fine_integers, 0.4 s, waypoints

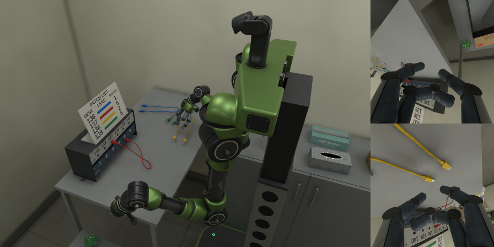R 457 -294 993, 19 58 -79, -81 55 21, 4, tips 0 -20 145, 12 23 147, -12 -21 97. L 431 343 1019, 35 -50 -79, 57 78 -24, 5, tips 0 21 146, 12 -23 146, -12 22 97. Base. Camera -89 918 1998, 31 -74 -60, -92 -39 0
45746,-29448,99307,-11498,23494,6374,426,0,-2045,14511,1151,2325,14689,-1151,-2143,9707,43094,34336,101899,7034,24751,-5553,482,0,2110,14566,1151,-2318,14629,-1152,2154,9724,0,0,0

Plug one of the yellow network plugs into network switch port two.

47720,-25538,94606,-14837,21537,7261,422,0,-2119,14521,1152,2316,14694,-1151,-2132,9705,43094,34333,101882,7029,24745,-5571,459,0,2088,14562,1151,-2356,14635,-1152,2154,9778,-7,2,2
